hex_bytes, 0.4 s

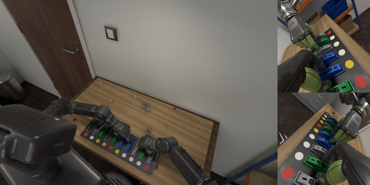R 22 836 318, -3 100 5, -87 -5 48, 16, tips 15 25 125, 15 69 125, 6 44 72, -10 40 62, -22 39 57. L -98 836 383, 4 100 -2, -91 4 42, 16, tips 15 -25 124, 15 -69 125, 6 -43 73, -10 -42 63, -21 -38 57. Base. Camera 883, -1 74 67, 100 1 0

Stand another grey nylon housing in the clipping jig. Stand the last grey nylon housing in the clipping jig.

7F080B73F800800800D818008008008008008007FA7FD8218008008147FC7FF81B7FF7F072C800800800D7F80080080080080080080080080080281180B7FC806811800800800
